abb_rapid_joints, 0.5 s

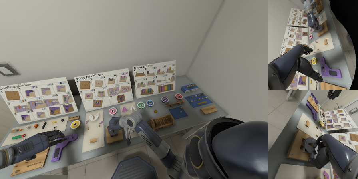R joints 33 0 -63 105 21 -68 -50, 372 39 44, 23 0 -97, 26 96 6, 9, tips 18 30 107, 18 63 108, 6 44 66, -10 42 59, -21 41 53. L joints 101 23 -50 121 67 -115 -82, 310 354 179, 27 17 -95, -43 90 4, 96, tips 15 12 123, 21 -106 124, 4 -106 125, -13 -107 122, -28 -104 102. Torso joints 626. Base. Camera 109 -20 688, 66 -18 -73, -26 -96 0
T_ROB_R: MoveAbsJ [32.8,0.2,-63.5,104.7,20.8,-67.9,-49.7], vmax, fine, tool0;
T_ROB_R: g_MoveTo 8.7;
T_ROB_R: Set_thumb [17.6,29.7,106.7];
T_ROB_R: Set_index [17.6,62.8,108.5];
T_ROB_R: Set_middle [6.5,43.9,65.6];
T_ROB_R: Set_ring [-10.0,41.9,58.6];
T_ROB_R: Set_little [-21.3,40.7,53.1];
T_ROB_L: MoveAbsJ [100.6,23.1,-49.7,120.6,66.6,-115.4,-81.8], vmax, fine, tool0;
T_ROB_L: g_MoveTo 96.0;
T_ROB_L: Set_thumb [15.0,12.0,123.1];
T_ROB_L: Set_index [21.1,-105.7,124.2];
T_ROB_L: Set_middle [4.0,-106.2,125.3];
T_ROB_L: Set_ring [-12.5,-106.9,121.5];
T_ROB_L: Set_little [-28.1,-104.4,102.2];
Set_torso [626.3];
Set_base [0.0,0.0,0.0];

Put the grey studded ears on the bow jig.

T_ROB_R: MoveAbsJ [36.0,-7.4,-58.1,104.6,24.9,-63.4,-62.0], vmax, fine, tool0;
T_ROB_R: g_MoveTo 0.0;
T_ROB_R: Set_thumb [17.5,32.4,105.3];
T_ROB_R: Set_index [18.3,57.7,106.1];
T_ROB_R: Set_middle [6.5,43.9,66.1];
T_ROB_R: Set_ring [-10.1,42.0,58.4];
T_ROB_R: Set_little [-20.9,40.7,53.0];
T_ROB_L: MoveAbsJ [100.5,23.1,-49.7,120.6,66.5,-115.4,-81.8], vmax, fine, tool0;
T_ROB_L: Set_thumb [15.0,11.9,123.1];
Set_base [-0.1,0.0,0.0];
